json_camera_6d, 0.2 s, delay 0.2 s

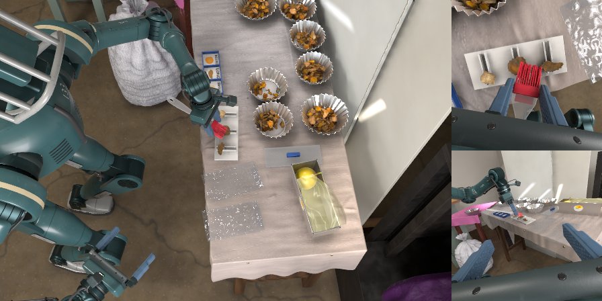R -236 239 1350, 60 -68 42, 80 51 -31, 110. L -36 -76 1604, 20 51 84, -42 82 -40, 40. Base. Camera 1471, 1 -44 -90
{"right": {"position": [-0.236, 0.239, 1.350], "rotation": [0.001, -0.523, -0.852, 0.799, 0.512, -0.314], "gripper": 0.110}, "left": {"position": [-0.036, -0.076, 1.604], "rotation": [0.886, 0.267, -0.378, -0.416, 0.818, -0.398], "gripper": 0.040}, "base": [0.000, 0.000, 0.000]}

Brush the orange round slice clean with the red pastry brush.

{"right": {"position": [-0.236, 0.239, 1.350], "rotation": [0.001, -0.523, -0.852, 0.799, 0.512, -0.314], "gripper": 0.110}, "left": {"position": [-0.031, -0.091, 1.623], "rotation": [0.882, 0.277, -0.382, -0.426, 0.813, -0.396], "gripper": 0.030}, "base": [0.000, 0.000, 0.000]}
